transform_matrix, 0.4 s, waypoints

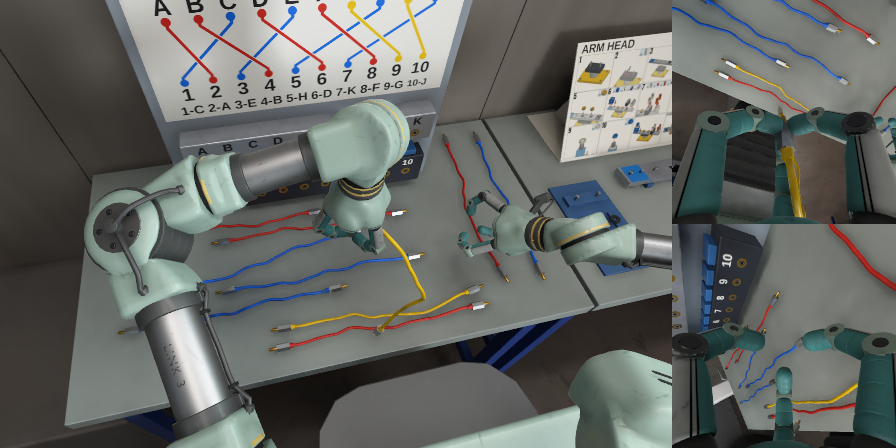R 485 -235 984, 66 33 -68, -71 -1 -70, 42, tips 0 -29 133, 25 14 133, -25 15 133. L 427 40 1127, 11 -1 -99, 84 -54 10, 9, tips 0 13 131, 11 -4 131, -11 -6 133. Base. Camera 74 168 1698, 55 -16 -82, -23 -97 3
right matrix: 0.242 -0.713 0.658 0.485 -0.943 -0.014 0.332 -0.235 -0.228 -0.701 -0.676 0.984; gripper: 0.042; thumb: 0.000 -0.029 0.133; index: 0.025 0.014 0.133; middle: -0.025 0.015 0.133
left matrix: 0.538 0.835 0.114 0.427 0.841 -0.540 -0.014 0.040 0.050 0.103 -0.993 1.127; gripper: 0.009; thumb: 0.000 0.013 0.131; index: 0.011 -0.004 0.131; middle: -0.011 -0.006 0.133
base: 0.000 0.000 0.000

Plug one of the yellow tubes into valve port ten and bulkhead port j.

right matrix: 0.322 -0.892 0.319 0.439 -0.889 -0.169 0.426 -0.246 -0.326 -0.420 -0.847 1.013; index: 0.025 0.014 0.132
left matrix: 0.509 0.860 0.009 0.422 0.860 -0.509 -0.001 0.064 0.004 0.008 -1.000 1.114; gripper: 0.000; thumb: 0.000 0.007 0.128; index: 0.003 -0.002 0.126; middle: -0.002 -0.001 0.127
